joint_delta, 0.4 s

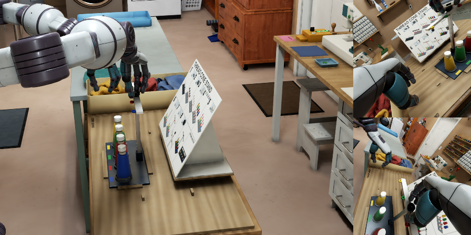R joints 140 41 -109 113 94 -45 18, 675 -5 293, 0 0 -100, 57 82 0, 33, tips 22 32 152, 33 86 154, 9 85 154. L joints 119 85 -97 134 61 -57 45, 571 329 186, 0 -1 -100, -98 21 -1, 36, tips 22 -30 154, 34 -86 155, 9 -86 155. Torso joints 440. Base. Camera 563 -1747 971, 13 90 -41, 99 -15 -2

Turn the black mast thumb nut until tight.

R500500499500498502501501t500500501i500499500m500498501 L500500500500500500500501t500500500i500499500m500500500
